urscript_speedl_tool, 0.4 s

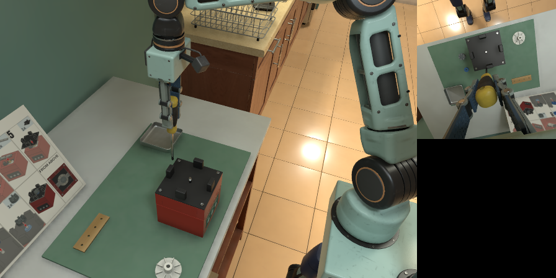R -65 511 649, 0 100 0, -34 0 -94, 31. Base. Camera 855, 3 67 74, 100 -5 0

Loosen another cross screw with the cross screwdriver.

speedl(in_tool([0.004, 0.080, -0.007, 0.00, 0.00, 2.07]), a=5)
rq_move(255)
set_base([0.000, 0.000, 0.000])
